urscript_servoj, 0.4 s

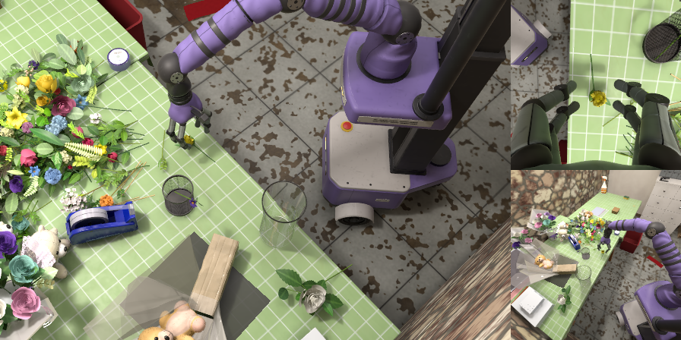R joints -12 57 19 66 -2 65 -26, 598 280 79, -18 18 -97, 63 77 3, 54, tips 18 -35 147, 18 35 146, -18 35 147, -18 -35 147. Torso joints 430. Camera 464 1079 1541, -3 -43 -90, -100 -5 6
servoj([-0.2165, 0.9862, 0.3301, 1.1450, -0.0430, 1.1292, -0.4509])
rq_move(146)
set_thumb([0.018, -0.035, 0.147])
set_index([0.018, 0.035, 0.146])
set_middle([-0.018, 0.035, 0.147])
set_ring([-0.018, -0.035, 0.147])
set_torso([0.430])

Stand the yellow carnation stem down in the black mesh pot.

servoj([-0.2208, 1.0880, 0.3437, 0.9294, -0.0981, 1.2806, -0.6127])
rq_move(147)
set_middle([-0.018, 0.035, 0.146])
set_ring([-0.018, -0.035, 0.146])
